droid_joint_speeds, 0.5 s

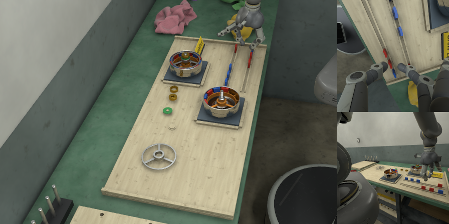R joints -4 23 -9 119 -6 41 -18, 539 -41 119, 7 -2 -100, 100 0 7, 24, tips 0 -25 176, 30 123 159, 0 22 178, -30 121 160. Torso joints 807. Camera -224 1376 1174, 49 -56 -67, -78 -62 -6

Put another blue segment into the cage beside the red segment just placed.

[0.57, 0.27, 0.23, -0.20, 0.06, -0.05, -1.08, 0.84, 0.000, 0.000, 0.000, 0.000, 0.000, 0.000, 0.000, 0.000, 0.000, 0.000, -0.001, 0.003, 0.000]
